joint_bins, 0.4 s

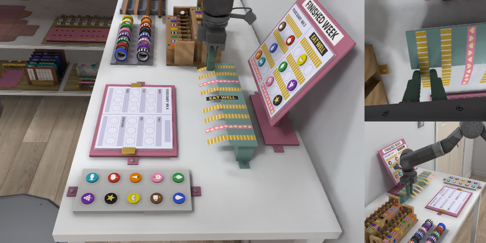R joints -17 64 48 0 67 26, 728 142 79, -1 0 -100, -15 -99 0, 15. Torso joints 479. Camera 482 -629 564, 17 73 -66, 98 -18 5

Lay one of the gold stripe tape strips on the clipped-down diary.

128 121 129 128 133 137 23 128
